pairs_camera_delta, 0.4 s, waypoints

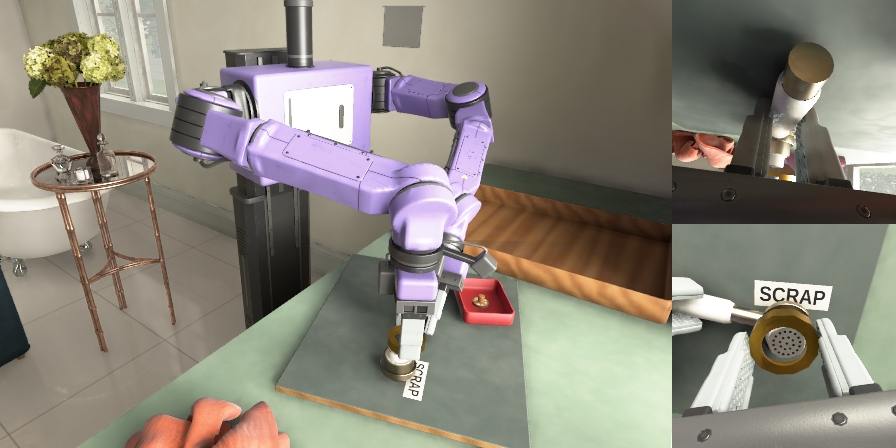R 102 160 629, -1 90 43, -5 43 -90, 53. L 140 166 729, -32 92 -22, 88 21 -42, 23. Base. Camera 497, 1 -90 -43

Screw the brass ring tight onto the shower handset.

R: position x=-9 y=+2 z=+2 rotation rx=-0.1 ry=-3.8 rz=-1.8 grip=-10 | L: position x=+0 y=+0 z=+0 grip=-8
